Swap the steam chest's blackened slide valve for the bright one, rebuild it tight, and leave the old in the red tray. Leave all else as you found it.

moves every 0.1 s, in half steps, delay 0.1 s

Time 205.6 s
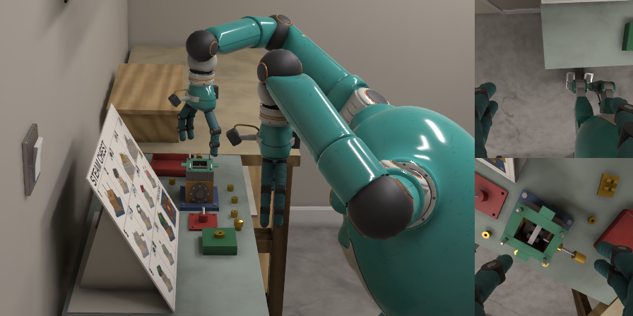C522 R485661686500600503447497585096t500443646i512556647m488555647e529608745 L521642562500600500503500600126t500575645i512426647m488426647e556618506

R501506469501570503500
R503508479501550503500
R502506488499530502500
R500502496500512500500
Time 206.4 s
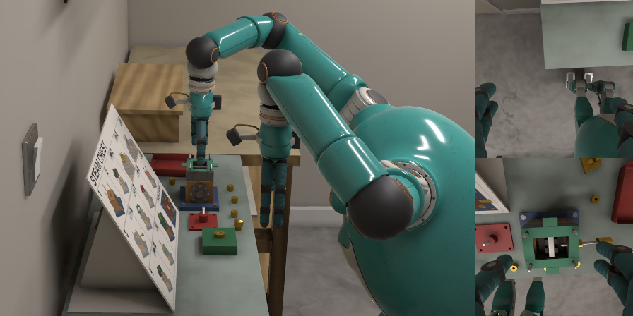C522 R485663680500600504493496600096t500443646i512556647m488555647e526605740 L521642562500600500503500600126t500575645i512426647m488426647e556618506

R500538500
R500538500
R500532500e496504498
R500524500
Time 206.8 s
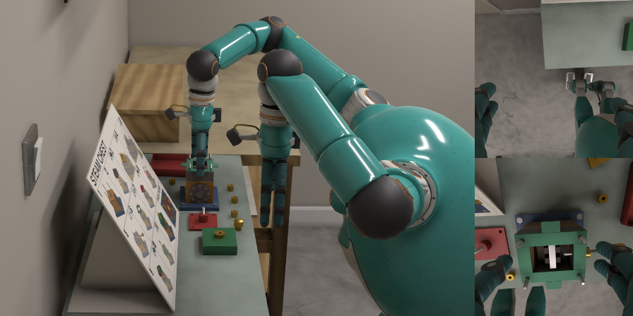C522 R485671680499600504494496600096t500443646i512556647m488555647e525608740 L521642562500600500503500600126t500575645i512426647m488426647e556618506

R500512500
hold
hold
hold
Rt500509500i500491500m500492500
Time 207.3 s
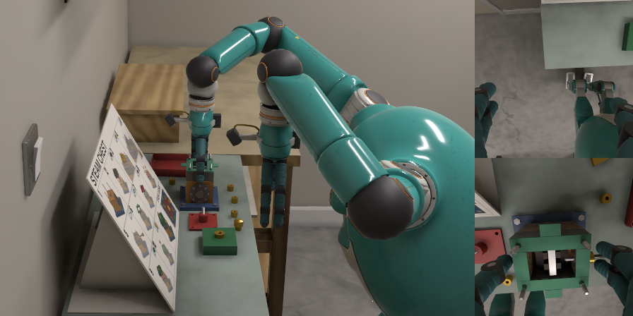C522 R485674680499600504494496600096t500443646i512556647m488555647e525608740 L521642562500600500503500600126t500575645i512426647m488426647e556618506

Rt500513500i500488500m500489500
Ri500488500m500489500
Rt500501500i500499500m500501500
Rt500505500i500493500m500493500
Rt500517499i500485500m500484500
